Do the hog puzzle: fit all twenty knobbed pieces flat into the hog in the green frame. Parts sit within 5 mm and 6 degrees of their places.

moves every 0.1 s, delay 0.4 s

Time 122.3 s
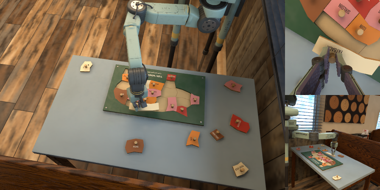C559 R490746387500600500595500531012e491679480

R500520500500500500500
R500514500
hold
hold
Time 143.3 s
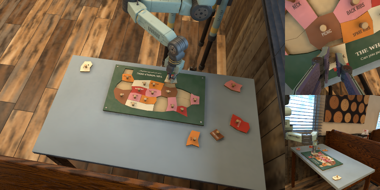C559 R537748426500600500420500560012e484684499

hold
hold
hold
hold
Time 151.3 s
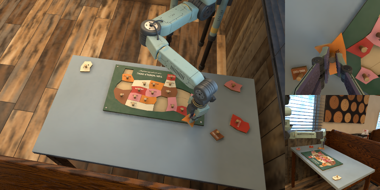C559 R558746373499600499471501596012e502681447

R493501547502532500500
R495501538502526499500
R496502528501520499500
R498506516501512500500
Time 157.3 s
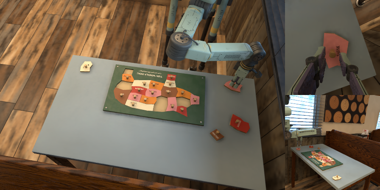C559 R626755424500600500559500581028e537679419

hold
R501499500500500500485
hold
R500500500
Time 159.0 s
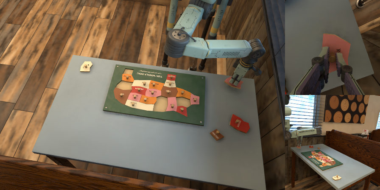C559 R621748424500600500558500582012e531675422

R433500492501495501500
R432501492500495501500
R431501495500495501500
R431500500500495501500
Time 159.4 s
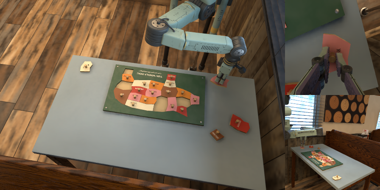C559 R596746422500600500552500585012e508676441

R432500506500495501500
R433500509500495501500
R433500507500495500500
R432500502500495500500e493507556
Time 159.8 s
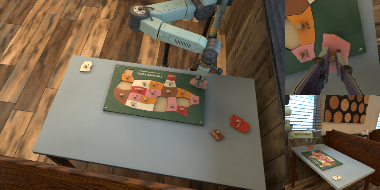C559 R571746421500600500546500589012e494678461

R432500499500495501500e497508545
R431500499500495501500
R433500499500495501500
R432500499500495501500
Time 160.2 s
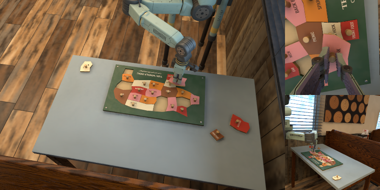C559 R543746424501600500540500592012e485680491

R432500499500495501500
R432500499500496501500
R437500499500496501500
R443501499500496501500
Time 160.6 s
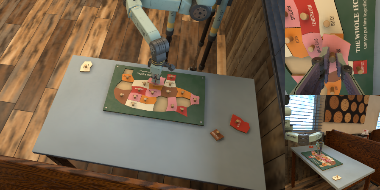C559 R510746423501600500532500595012e485683510

R453501498500496501500
R466502498
R481506498
R491511499500499501500
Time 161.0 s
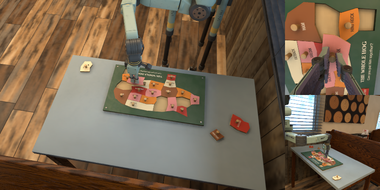C559 R483746424501600500526499597012e485684514

R497517499
R500520499
R501514499
R501505500
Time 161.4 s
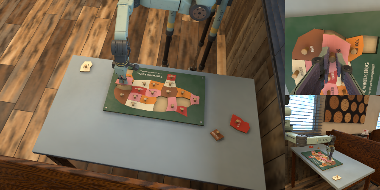C559 R473748424500600501524499597012e485685513

hold
hold
hold
R500501499
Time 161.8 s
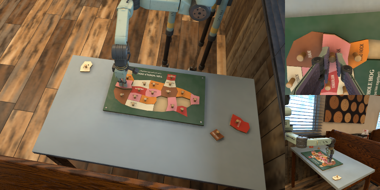C559 R473754423500600501523499597012e485688513

R499502499
R499504500
R500505500
R501506500
R501506500
R500505500
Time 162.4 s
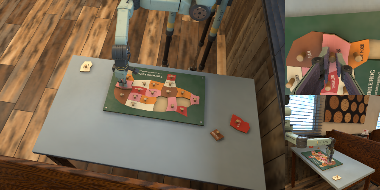C559 R473755423500600501523499597012e485688512

hold
hold
R500500500500500501510
R500500500500500500509
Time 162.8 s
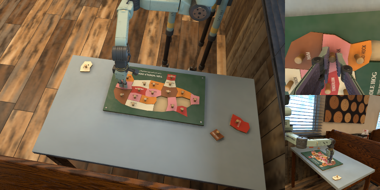C559 R473757423500600500523499597012e485690512

hold
hold
hold
hold
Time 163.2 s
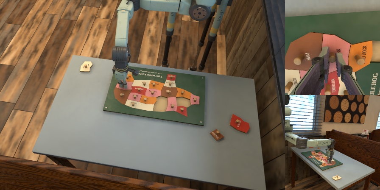C559 R473757423499600500523500597015e485689512

R499487501500500500507
R497475502e501490504
R489476507e501492505
R479487512500501500500
R467494519
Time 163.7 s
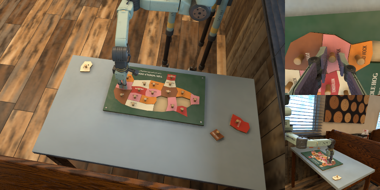C559 R473757423500600501523499597021e485689512

R457497525500501500500
R450498529500501500500
R448500531
R445501533500501501500
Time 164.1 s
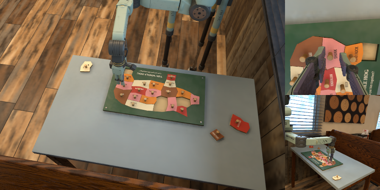C559 R468749426500600500524500597028e485686515

R447501532500501501500
R447501531500501501500
R451502528500501501500
R459504524
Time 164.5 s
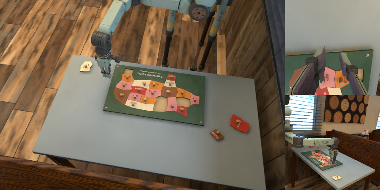C559 R446748439501600500525500597028e486686520

R467506519500501501500
R477507512
R486507507
R494505503501500501500
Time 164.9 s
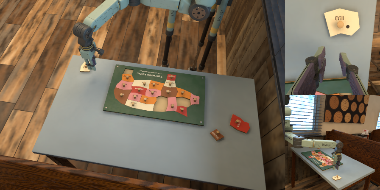C559 R424749452500600500527500596028e486688518

R498502501
hold
hold
R500507499
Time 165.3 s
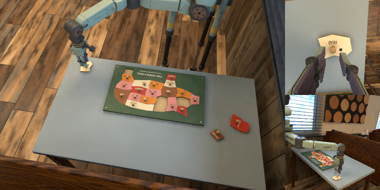C559 R416751457500600499527500596028e485689515

R500514500
R500517500
R500513500500500500495
R500509500
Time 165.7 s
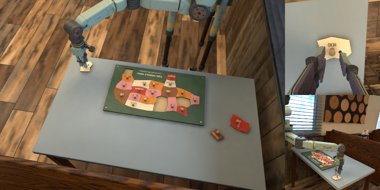C559 R415752458500600500527500596028e485689515

R500505500
hold
hold
R500500500500500500485
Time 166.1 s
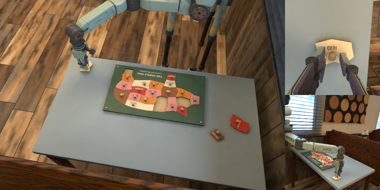C559 R415758458500600500527500596025e485692515

hold
hold
hold
hold
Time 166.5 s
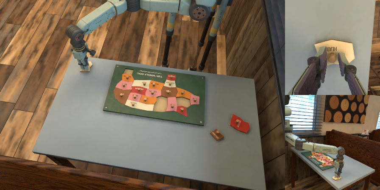C559 R415759458500600500527500596022e485692515

R500500500500500500495
hold
hold
R501484499
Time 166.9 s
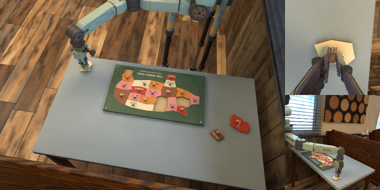C559 R415759458500600500527500596012e485692515

R503470498500501500500
R512468495500504500500
R523478490500508500500
R537487484500512500500
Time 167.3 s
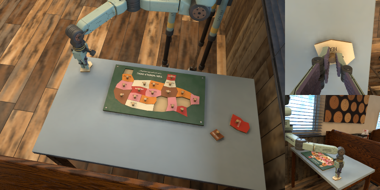C559 R415759458500600500527500596012e485691515

R547493480500515499500
R555497477500518499500e504499515
R559499474499519499500
R560500474499519499500
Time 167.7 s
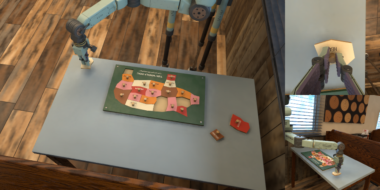C559 R422747454499600500535500594012e486686520

R561500474500519498500
R561500474500520498500
R560501474500520499500
R560501474500520499500
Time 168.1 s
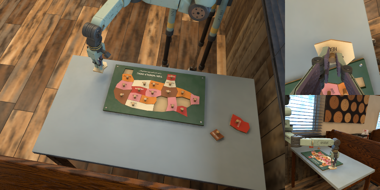C559 R446746444498600500558501582012e488684525

R561500473500519499500
R561500473500519499500e495500476
R561500473500520499500
R560500474499520499500
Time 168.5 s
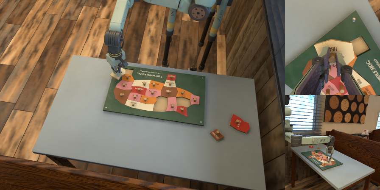C559 R471746433499600500579501562012e487682521

R560500474499520500500
R559500474500519500500
R561500473500520499500
R561500473500520499500
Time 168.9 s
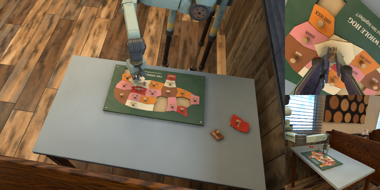C559 R497746422500600501593500537012e485681509

R561500474500520499500
R556500476499518500500
R552500477499517500500e512500453
R542500482499514499500
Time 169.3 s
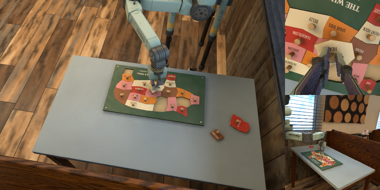C559 R519746412499600501599501513012e485679495

R530501487500510499500
R518506492500506499500
R508512496500503500500
R502518499
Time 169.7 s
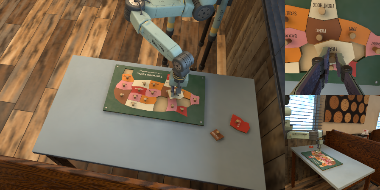C559 R545746401499600500599501484012e490678470

R500520500
R500513500
R500505500
hold
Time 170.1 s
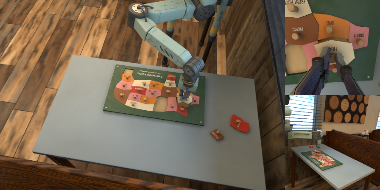C559 R552750398500600501597500475012e492679464

hold
R499500500
R499501500
hold
